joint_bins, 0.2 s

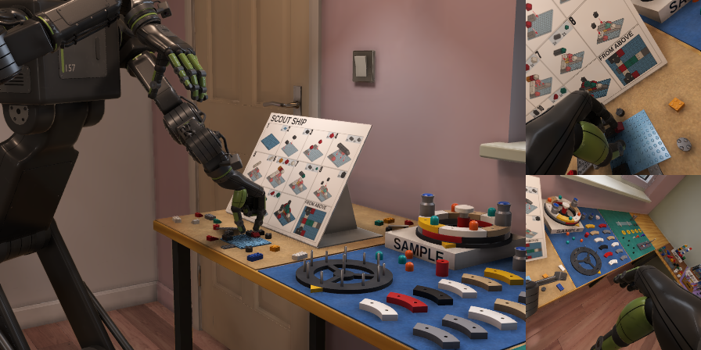R joints 74 43 -57 117 -125 99 -120, 492 -166 347, 0 0 -100, 100 0 0, 96, tips 15 -12 123, 21 106 124, 4 106 125, -13 107 122, -28 104 102. L joints 42 -3 -57 61 -3 -102 108, 527 55 32, 1 0 -100, -46 -89 0, 11, tips 15 -29 124, 15 -65 126, 7 -43 74, -10 -40 66, -21 -39 60. Torso joints 470. Base. Camera 1265 -1253 416, -47 87 -17, 88 47 -1

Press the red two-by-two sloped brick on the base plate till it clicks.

128 128 128 128 128 128 128 255 128 128 128 128 128 128 128 128 128 128 128 128 128 128 128 132 129 117 122 139 133 136 29 128 128 128 128 128 128 128 128 128 128 128 128 128 128 128 128 128 128 128
